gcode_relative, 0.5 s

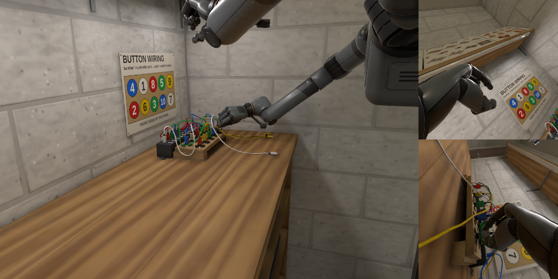R 673 -335 932, 80 17 -58, 13 89 45, 0, tips 10 36 122, 25 60 125, 6 45 63, -14 43 57. L 539 124 1292, 71 -41 -57, -49 29 -82, 12, tips 17 -27 123, 25 -66 125, 6 -43 74, -13 -40 66. Base. Camera 153 840 1226, 42 -87 -27, -90 -43 -2

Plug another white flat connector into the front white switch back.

T1 G91 G1 X-0.7 Y-0.8 Z0.4 A-0.1 B-0.3 C0.0 S0.0
T1 M100 (thumb) -0.2 -0.8 0.9
T1 M100 (index) -0.1 -0.8 0.4
T2 G91 G1 X0.0 Y0.0 Z0.0 A0.0 B0.0 C0.0 S12.1
